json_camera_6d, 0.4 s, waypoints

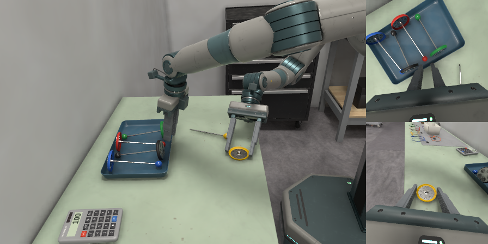R 183 93 959, -28 90 -33, -92 -15 37, 66. L -45 41 992, -11 80 59, 42 -50 76, 26. Camera 609, -7 -85 -52
{"right": {"position": [0.183, 0.093, 0.959], "rotation": [-0.286, -0.410, -0.866, -0.916, -0.148, 0.372], "gripper": 0.066}, "left": {"position": [-0.045, 0.041, 0.992], "rotation": [-0.902, -0.331, 0.278, 0.417, -0.500, 0.759], "gripper": 0.026}}

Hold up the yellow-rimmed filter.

{"right": {"position": [0.182, 0.032, 0.958], "rotation": [-0.266, -0.410, -0.873, -0.918, -0.170, 0.359], "gripper": 0.056}, "left": {"position": [0.012, 0.022, 1.018], "rotation": [-0.888, -0.346, 0.301, 0.446, -0.496, 0.745], "gripper": 0.026}}
